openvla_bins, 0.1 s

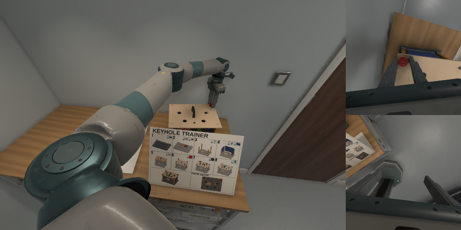R 461 150 158, 0 75 66, 68 49 -55, 128. L 256 -72 892, 0 75 66, 27 63 -72, 36. Base. Head 47 41. Camera 721, 0 -75 -66

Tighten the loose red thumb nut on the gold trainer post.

128 128 128 128 128 128 255 129 128 129 128 128 128 71 128 128 128 128 128
